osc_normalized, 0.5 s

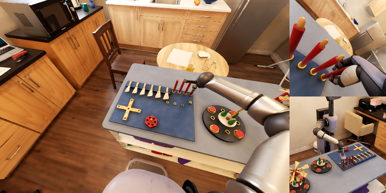R 633 -202 82, 0 0 -100, 96 -27 0, 13, tips 13 26 105, 20 52 106, 6 52 106, -9 34 55. Base. Camera 123 15 607, 58 14 -81, 23 -97 0

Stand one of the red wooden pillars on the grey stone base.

[0.000, 0.000, 0.000, 0.000, 0.000, 0.000, 1.00, 0.000, 0.038, -0.011, -0.001, -0.025, -0.006, -0.005, -0.029, -0.010, 0.000, 0.000, 0.000, 0.000, 0.000, 0.000]
